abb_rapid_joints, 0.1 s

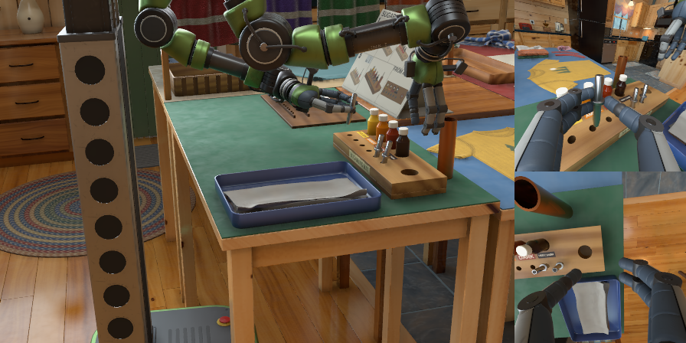R joints 13 21 82 41 -112 84, 570 -265 967, 0 0 -100, 11 -99 0, 53, tips 0 -35 145, 12 34 147, -12 34 146. L joints -8 -16 86 92 -60 -10, 485 20 926, 87 -46 -19, -47 -88 1, 11, tips 0 13 145, 12 -15 146, -12 -15 146. Torso joints 748. Base. Camera 74 -1561 1389, 10 93 -36, 99 -12 -3
T_ROB_R: MoveAbsJ [12.9,20.6,82.4,40.8,-112.1,83.7], vmax, fine, tool0;
T_ROB_R: g_MoveTo 52.7;
T_ROB_R: Set_thumb [0.0,-35.4,145.1];
T_ROB_R: Set_index [11.5,34.5,146.5];
T_ROB_R: Set_middle [-11.5,34.4,146.2];
T_ROB_L: MoveAbsJ [-8.1,-15.6,86.1,91.9,-59.5,-10.4], vmax, fine, tool0;
T_ROB_L: g_MoveTo 11.0;
T_ROB_L: Set_thumb [0.0,13.2,144.6];
T_ROB_L: Set_index [11.5,-15.2,146.3];
T_ROB_L: Set_middle [-11.5,-14.8,146.0];
Set_torso [747.8];
Set_base [0.0,0.0,0.0];

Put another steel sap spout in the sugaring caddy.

T_ROB_R: g_MoveTo 53.3;
T_ROB_R: Set_index [11.5,34.8,146.6];
T_ROB_R: Set_middle [-11.5,34.7,146.3];
T_ROB_L: MoveAbsJ [-18.1,-6.8,70.6,104.8,-56.6,-28.6], vmax, fine, tool0;
T_ROB_L: g_MoveTo 0.0;
T_ROB_L: Set_thumb [0.0,0.2,139.4];
T_ROB_L: Set_index [11.5,-3.6,142.2];
T_ROB_L: Set_middle [-11.5,-3.2,141.9];
Set_base [0.1,-0.1,0.0];
